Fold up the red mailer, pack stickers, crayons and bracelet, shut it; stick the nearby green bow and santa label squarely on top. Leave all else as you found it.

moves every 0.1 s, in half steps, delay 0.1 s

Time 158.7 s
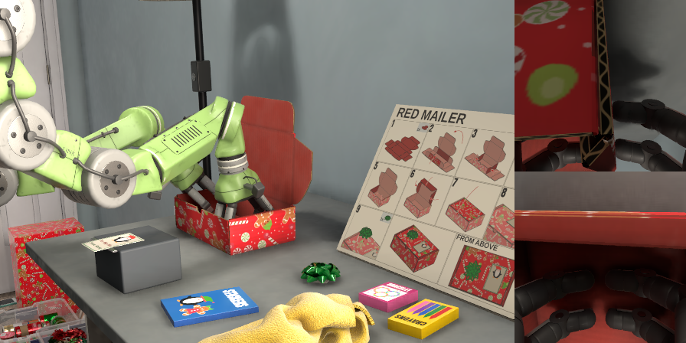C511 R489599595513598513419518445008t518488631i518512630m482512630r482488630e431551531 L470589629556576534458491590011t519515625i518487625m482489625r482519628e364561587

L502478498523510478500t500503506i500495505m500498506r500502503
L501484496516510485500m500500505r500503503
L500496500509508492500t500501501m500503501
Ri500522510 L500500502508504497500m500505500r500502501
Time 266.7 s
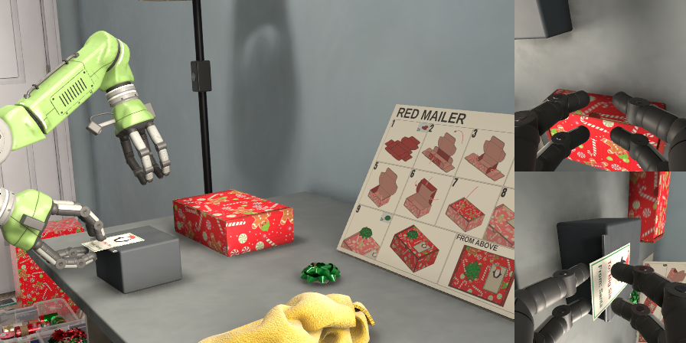C511 R424579533571553547544415529017t518484647i518517646m482517646r482483647e389557428 L444562592533593484456530585020t518518647i518483647m482483647r482518646e374536552

Rt500505500i500496500m500496500r500505500
Rt500505500i500496500m500496500r500505500
Rt500505500i500496500m500496500r500505500
Rt500505500i500496500m500496500r500505500
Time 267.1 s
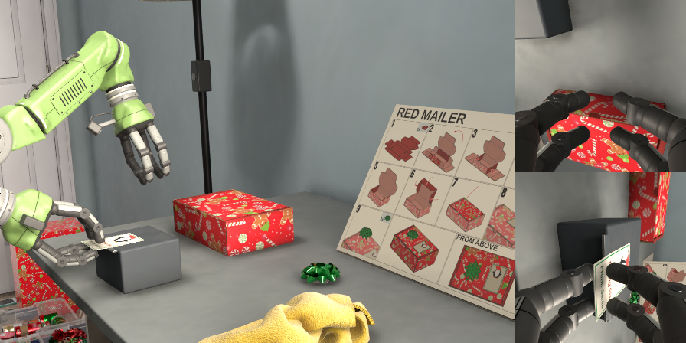C511 R424579533571553547544415529007t518491647i518513646m482513646r482489647e389557428 L444562592533593484456530585020t518518647i518483647m482483647r482518646e374536552

Ri500495500m500496500r500505500
R500494500i500495500m500496500r500504500
R504486501497500505500i500499500m500499500r500501500
R507480503495500507500t500506497i500492496m500493497r500508496
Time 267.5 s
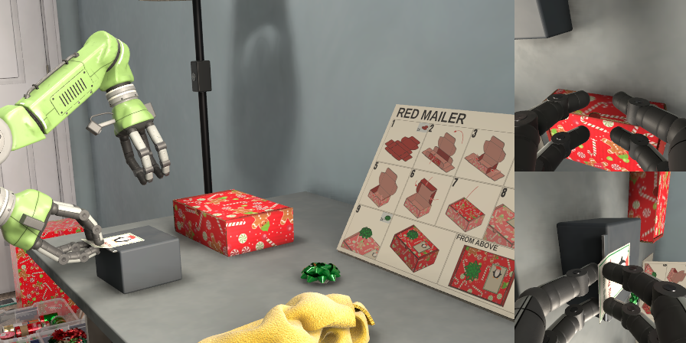C511 R424579533571553547544415529000t518494647i518510647m482510647r482494647e389557428 L444562592533593484456530585020t518518647i518483647m482483647r482518646e374536552

R507478505497500507500t500511494i500486492m500486493r500515492
R507476505t500514492i500481489m500481490r500519489
R509472505i500481490r500517491
R509472505t500513494
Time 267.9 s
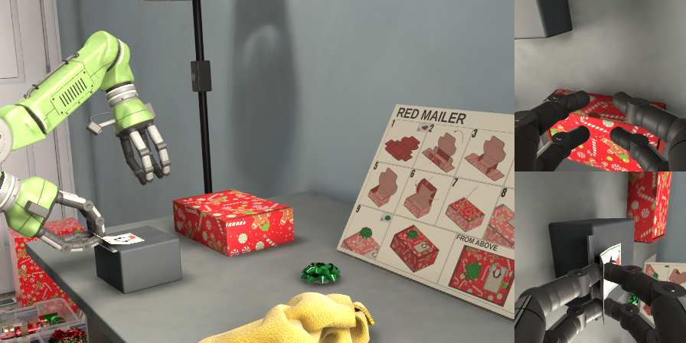C511 R426575534568557546548418531000t518496646i518508646m482508646r482496646e388555430 L444562592533593484456530585020t518518647i518483647m482483647r482518646e374536552

R509472505498500500500i500482491
R509468507
R511464506r500517491
R509460505
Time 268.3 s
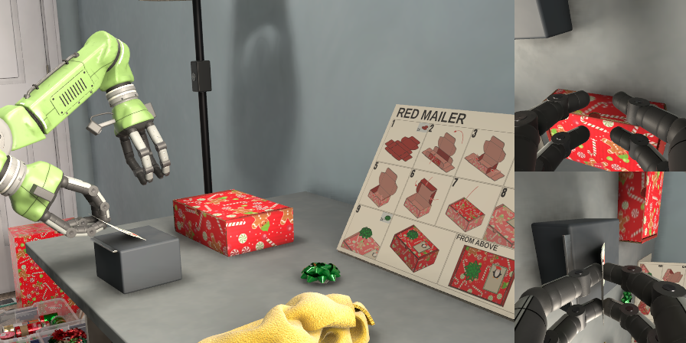C511 R428569535568558545548418532000t518497646i518508646m482507646r482496646e388554433 L444562592533593484456530585020t518518647i518483647m482483647r482518646e374536552

R507452503
R504460501
R502478500
hold
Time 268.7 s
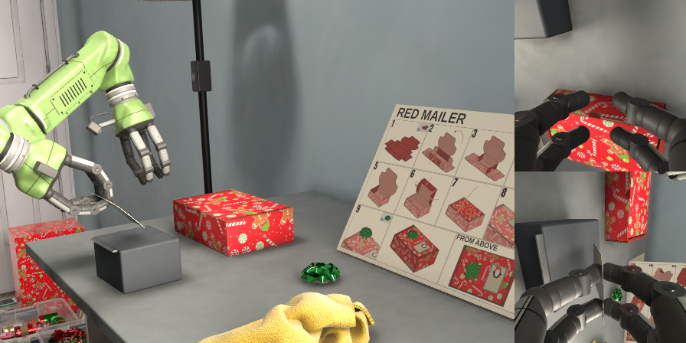C511 R429561537568558545548418532000t518497646i518508646m482507646r482496646e388552436 L444562592533593484456530585020t518518647i518483647m482483647r482518646e374536552

hold
hold
B503506500
B509516500
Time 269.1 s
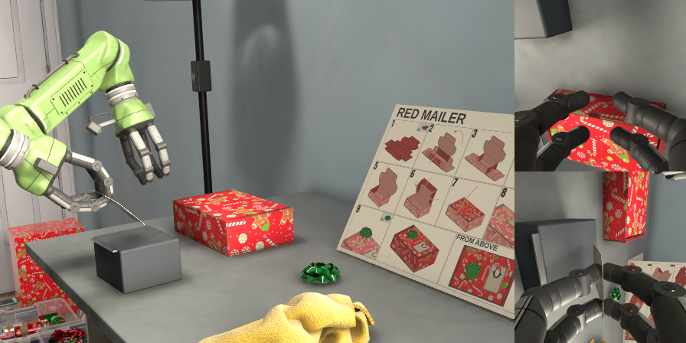C511 R430560537568558545548418532000t518497646i518508646m482507646r482496646e388552437 L444562592533593484456530585020t518518647i518483647m482483647r482518646e374536552

B516528500
B522539500
B526548500
B529554500
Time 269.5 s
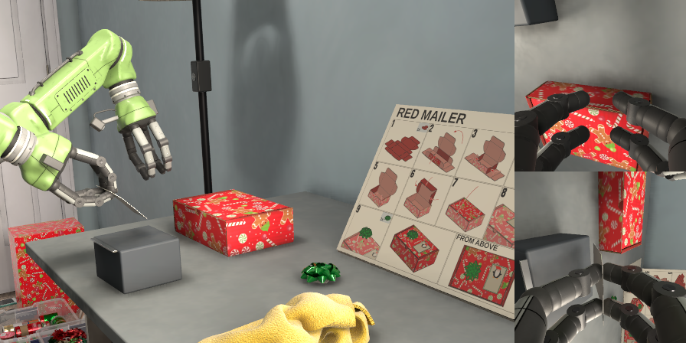C511 R430560547568558545548418532000t518497646i518508646m482507646r482496646e388552449 L444561603533593484456530585020t518518647i518483647m482483647r482518646e374536564

B531557500
B532557500
B531555500
B528551500
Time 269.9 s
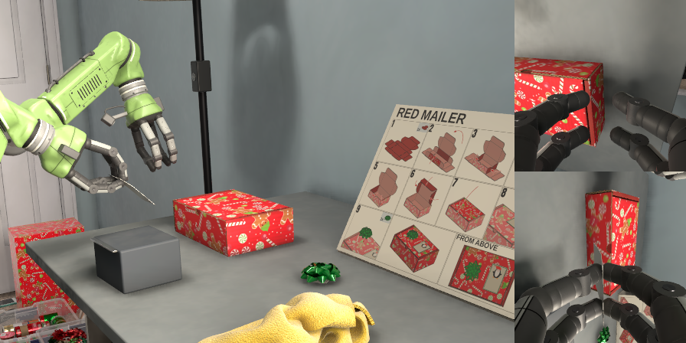C511 R429560575568558545548418532000t518497646i518508646m482507646r482496646e388552475 L443562631533593484456530585020t518518647i518483647m482483647r482518646e374536591

B523543500
B519534501
B513523501
R500498490502500500500 L500494490 B506511500
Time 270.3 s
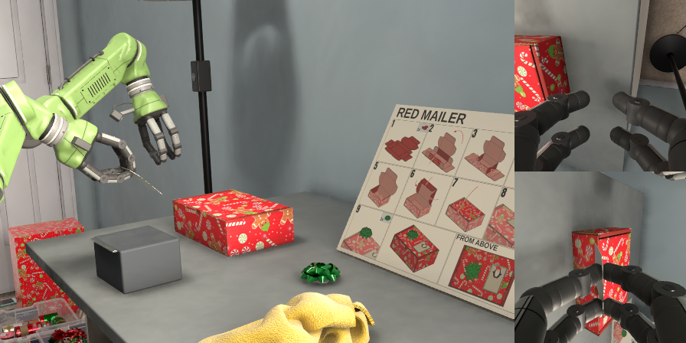C511 R429560597568558545548418532000t518497646i518508646m482507646r482496646e387552496 L443563652533593483456531584020t518518647i518483647m482483647r482518646e373536611

R501498492
hold
hold
hold
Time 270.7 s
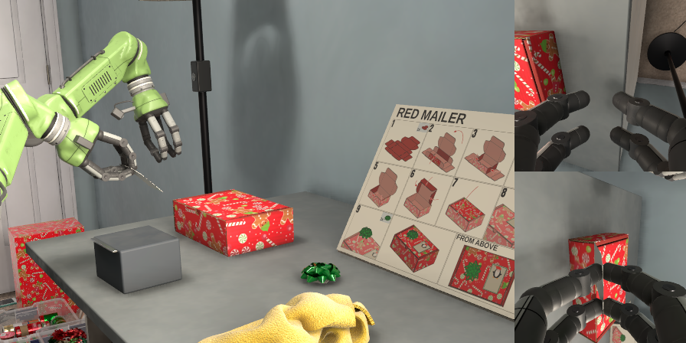C511 R429560598568557545548418531000t518497646i518508646m482507646r482496646e387552499 L443562654533593484456530585020t518518647i518483647m482483647r482518646e373536614

hold
hold
hold
hold
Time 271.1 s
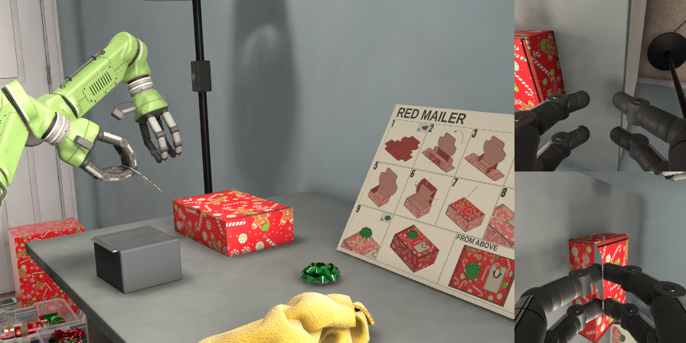C511 R429560599568558545548418532000t518497646i518508646m482507646r482496646e387552499 L443562655533593484456530584020t518518647i518483647m482483647r482518646e373536615

R538500483 L526498465496504499500
R579502474500502500500 L554500436489510498500
R600504468 L569502421487512496500
R600502466 L569502421485512496500
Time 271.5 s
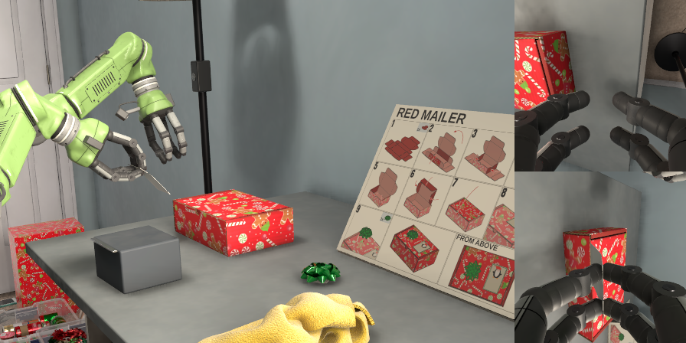C511 R436560597568558545548418532000t518497646i518508646m482507646r482496646e388553497 L448562648533592479459534585020t518518647i518483647m482483647r482518647e376535614

R596502467502502500500 L568500423485510496500
R594500467 L566500424487510496500
R596502467 L566500422487512496500
R594502469500502498500 L567502421487512494500
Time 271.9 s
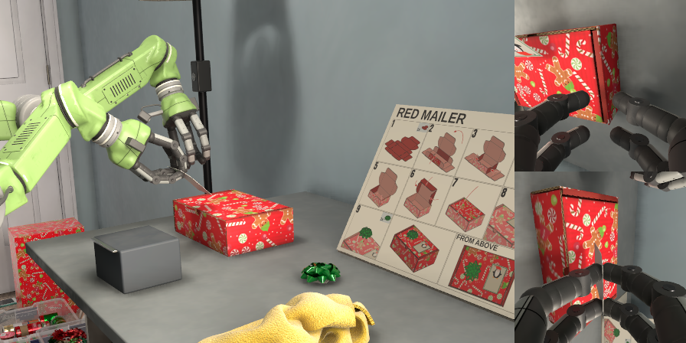C511 R457561591568558544549418531000t518497646i518508646m482507646r482496646e388553496 L463563632533589468466543584020t518518647i518482647m482483647r482518647e383534611

R588506481 L568502423487512494500
R578512494 L566502424487510496500
R563516509500502500500 L566500424485510496500
R548516518e518498521 L563500428487510496500e545492488
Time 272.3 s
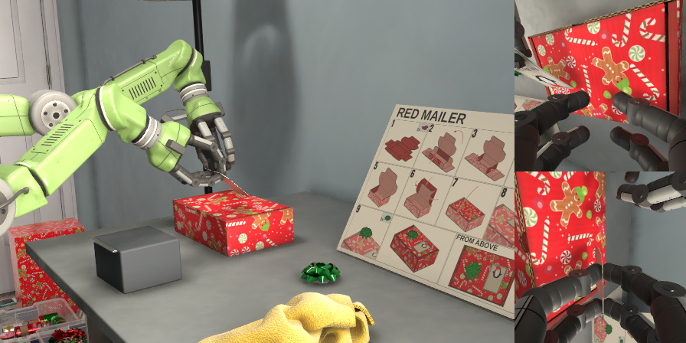C511 R476563587569558544549418531000t518497646i518508646m482507646r482496646e391554500 L477563616531585457475551582020t518518647i518482647m482483647r482518647e392531608

R525510516 L539500455491506495500e529498493
Re508504511 L513498481497502496500e508500499
hold
Rr500516492
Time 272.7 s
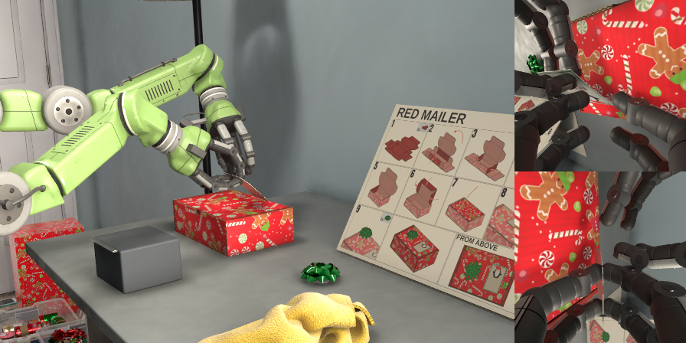C511 R483565589569558543549418530000t518497646i518508646m482507646r482496646e395553504 L486564606530581450479557580020t518518647i518482647m482483647r482518647e398530606

hold
hold
R500500500 L498500502
L498500502
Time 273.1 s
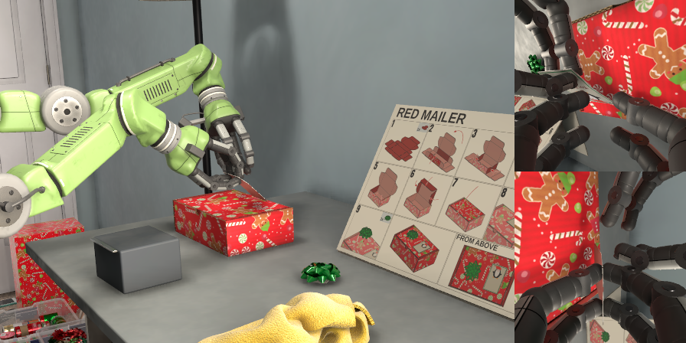C511 R482565589569558543549418530000t518497646i518508646m482507646r482496646e395554504 L486563606531581450480557580020t518518647i518482647m482483647r482518647e398530606

R498500500
hold
hold
hold
R500508498
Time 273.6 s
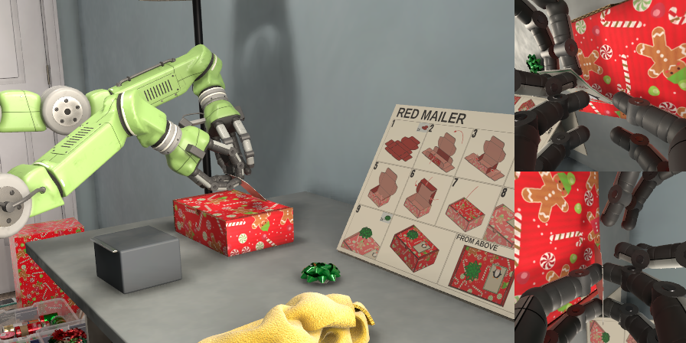C511 R482566590569558543549418530000t518497646i518508646m482507646r482496646e395554504 L486564606531581450480557580020t518518647i518482647m482483647r482518647e398530607

R499518496
R497522494
R493520493
R491516493
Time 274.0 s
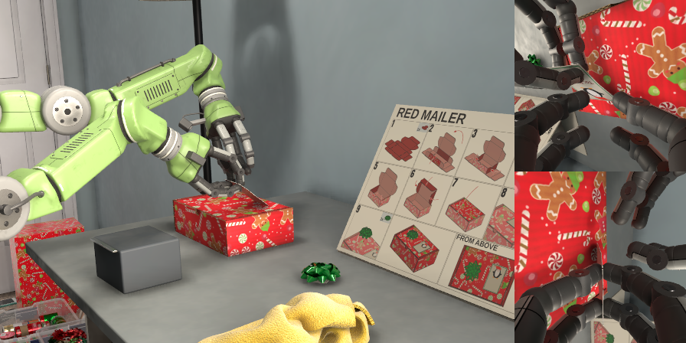C511 R482569589569558543549418530000t518497646i518508646m482507646r482496646e394555503 L486564606531581450480557580020t518518647i518482647m482483647r482518647e398530607

R491516493
R491516495
R491516495
R491516493
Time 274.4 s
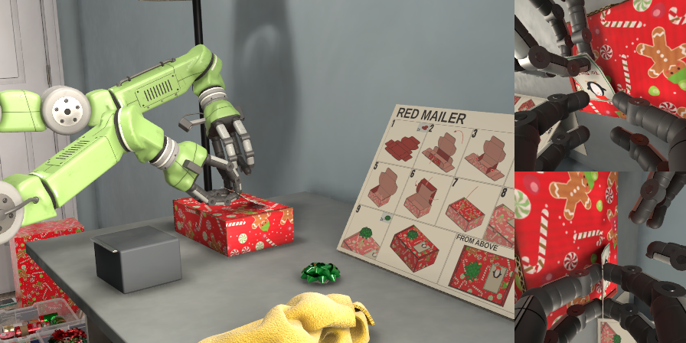C511 R481573588569558543549418530000t518497646i518508646m482507646r482496646e393556501 L486564606531581450480557580020t518518647i518482647m482483647r482518647e398530607

R491514493 L499500496
R493510497 L510506478
L521514460
L528518450
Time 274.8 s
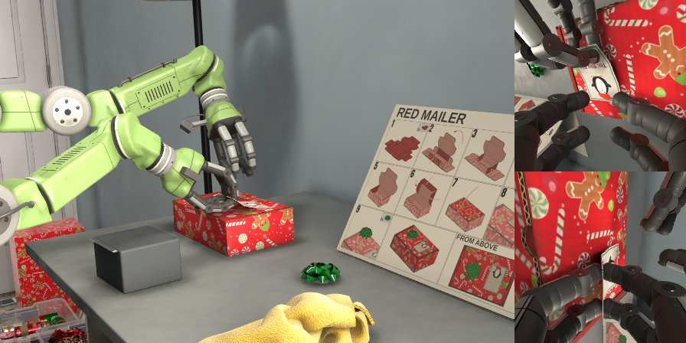C511 R479576587569558543549418530000t518497646i518508646m482507646r482496646e392556500 L488565604531581450480557580020t518518647i518482647m482483647r482518647e398530606

L528520449
R498498498 L526518453
L523520459
L514520473
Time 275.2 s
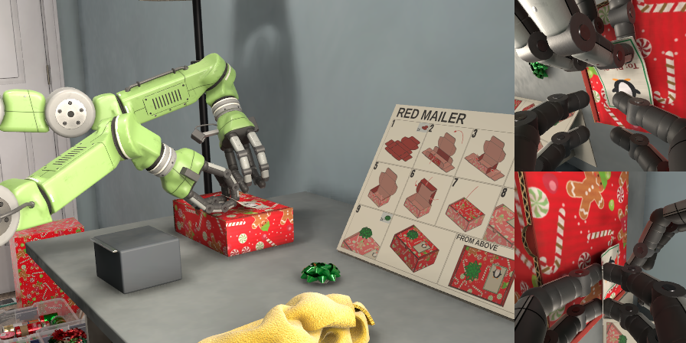C511 R479576587569558543549418530000t518497646i518508646m482507646r482496646e392557500 L494569594530581450480557580020t518518647i518482647m482483647r482518647e402530601

L504520489
L497522496
L498524498
L498522498
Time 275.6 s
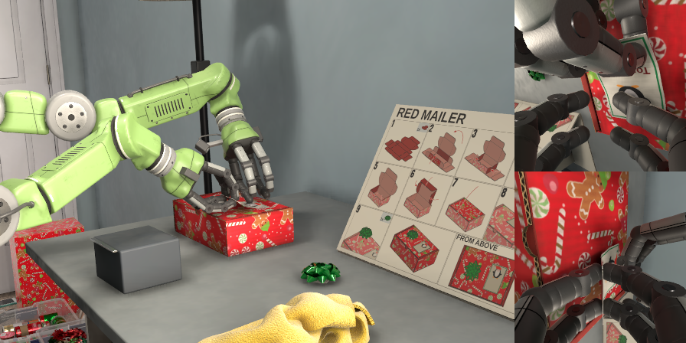C511 R479576587569558543549418530000t518497646i518508646m482507646r482496646e392556500 L495574591531581450480557580020t518518647i518482647m482483647r482518647e403532600

L500522498
L497526496
L497528494t500505502
L497524494t500508503
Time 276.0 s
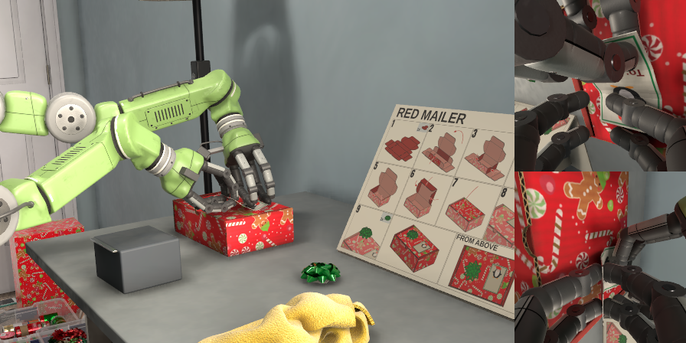C511 R479575587569558543549418530000t518497646i518508646m482507646r482496646e392556500 L496577592531581450480557580012t518511644i518482647m482483647r482517646e403533600

Lt501511505
Lt501513505r500503501
L495518495t501515506r500504502
Lt501517506
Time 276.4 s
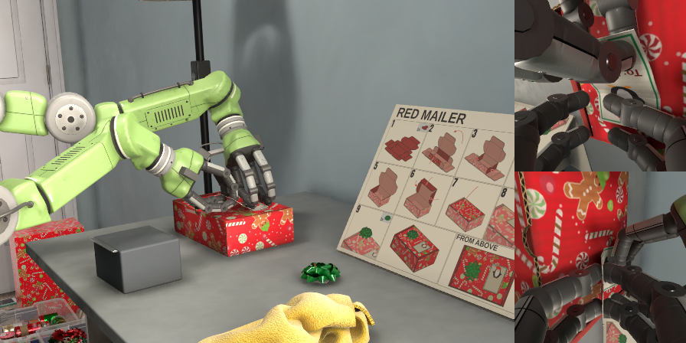C511 R479575587570558543549418530000t518497646i518508646m482507645r482496646e392556500 L496578592532581450480557580011t518510643i518482647m482483647r482515645e403533600

Lt501519507r500505502
Rt500509495i500486494m500486493r500512494 Lt501520507
Rt500503498i500495498m500495498r500504498 Lt501521507r500505502
R500498500t500499500i500501500m500501500r500499500 Lt501523507
R502496502t500499500i500501500r500499500 Lt501524506
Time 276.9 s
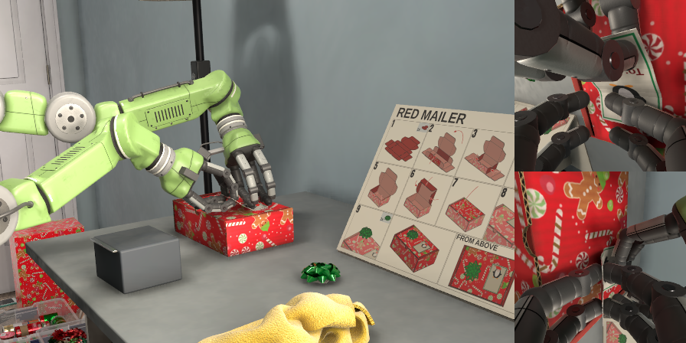C511 R479575587570558543549418530000t518496646i518508646m482507646r482496646e392556500 L496577592532581450480557580013t518511644i518482647m482483647r482517647e403533600

R502496502t500498500i500502500m500502500r500498500 Lt501525506r500504501
Rt500498500i500502500m500502500r500498500 Lt501526506
R500498500t500492500i500506500m500506500r500493500 Lt500527506
R500496500t500485500i500511500m500512500r500486500
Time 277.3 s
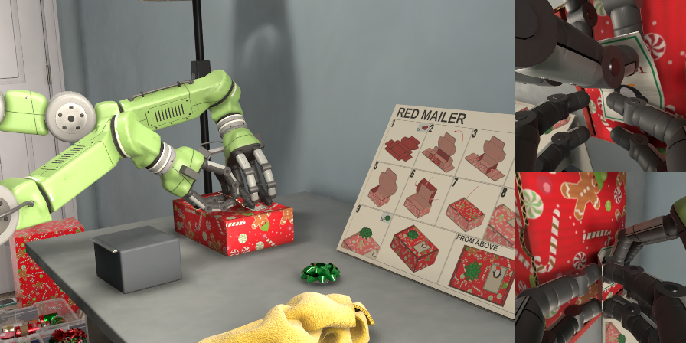C511 R479575587569558543549418530000t518494646i518510646m482509646r482494646e392556500 L496577591532581450480557580014t519513645i518482647m482483647r482518647e403533600

R500496500t501484499i500509500m500509500r500485500 Lt500527506
Rt501488499i500504500m500505501r500487500
Rr500492500 Lt500528506
R498498498500492500500t500504499i500495499m500495499r500505499 Lr500503500
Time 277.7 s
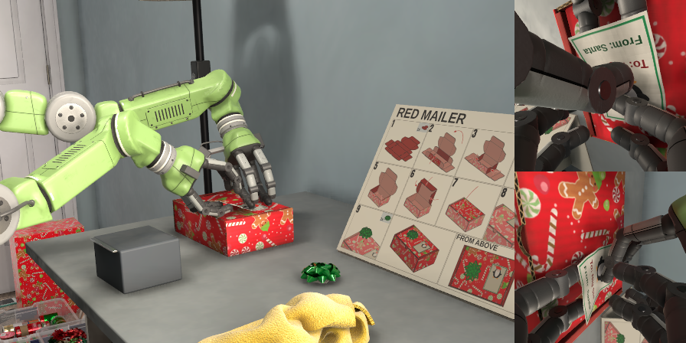C511 R480574587570558543549418530027t518477646i518519646m482519646r482478646e392556500 L496577591531581450480557580015t519514645i518482647m482483647r482519647e403533600

R495498497500486500500t500512498i500487496m500488496r500516496
R495498497502482500500t500517495i500481492m500482492r500523492 Lt499528505r500502500
R495498497502480500500t500513496i500486494m500486494r500518494
R495494495500478500500t500508498i500493498m500493498r500510497 Lt499529506
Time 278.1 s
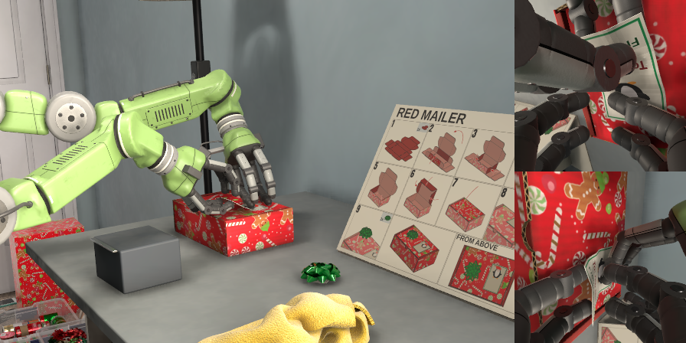C511 R479575587566557548546418534007t518485644i518508642m482509643r482489644e391556499 L496577591531581450480557580015t519514645i518482647m482483647r482519647e403533600

R493492495500480500500t500502500i500501502m500499501r500503500 Lt499529506
R489494498500486500500t500500501i500503502m500502502r500499501 Lr500501501
R487496496500492500500t500498501i500504502m500503502r500497502
R487496496t501501500i500503502r500499501
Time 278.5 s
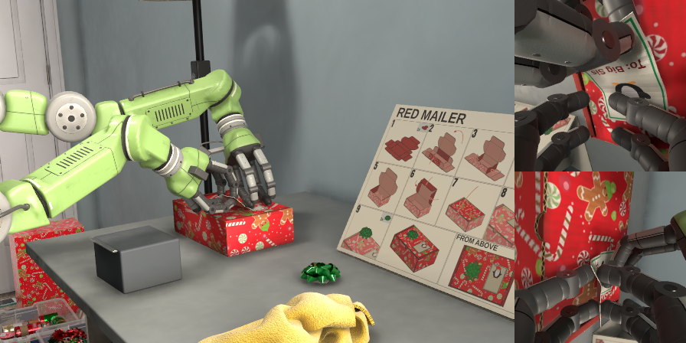C511 R479575586560557556542418540002t518488645i518505642m482506643r482491644e390556497 L496577591531581450479557580016t519514644i518482647m482483647r482519647e403533600

R487496496i500503502m500503502
R487496496t501502500 Lt498529506r500501500
R485496495i500502501
R478494490500502502500i500501501m500501501 Lt498530507
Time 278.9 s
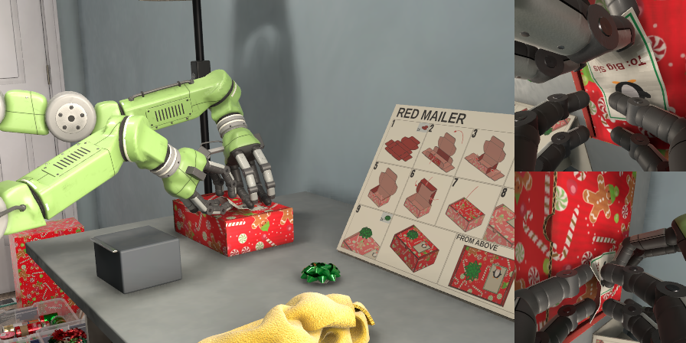C511 R478574586559557557541418540006t518487646i518508644m482509645r482488647e389556496 L496577591531581450479557580016t519514644i518482647m482483647r482518647e403533600

R473492486500506502500t501500499i500501501r500503499
R466490482500510500500t501501499 Lt498530507r500501501
R464490480500512500500
R473492486500510500500 Lr500499500
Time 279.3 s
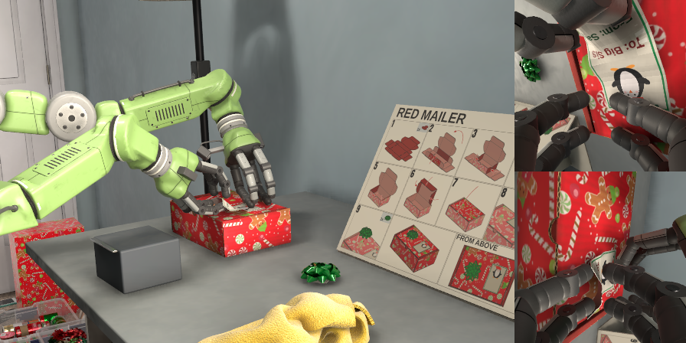C511 R474574584561557555543418538008t518487647i518510646m482511646r482486648e387556493 L496577591531581450479557580017t518516645i518482647m482483647r482519647e403532600

hold
hold
hold
R493498497 Lt498529505
